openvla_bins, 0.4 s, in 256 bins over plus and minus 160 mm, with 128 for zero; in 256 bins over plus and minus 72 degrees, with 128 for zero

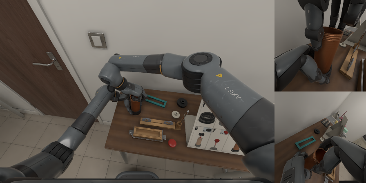R -10 35 680, 1 60 80, 100 3 -4, 57, tips 17 9 123, 27 83 124, 6 83 124, -13 40 66. L -9 100 775, 51 79 33, -65 61 -46, 63, tips 17 -1 124, 26 -79 125, 6 -82 125, -14 -43 56. Base. Head 0 53. Camera 699, 0 -61 -79

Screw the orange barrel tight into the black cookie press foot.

127 127 129 127 78 62 150 128 128 128 128 128 128 128 128 128 128 128 128 128 128 128 128 128 128 128 128 128 128 128 128 128 128 128 128 128 128 128 128 128 128 128 128
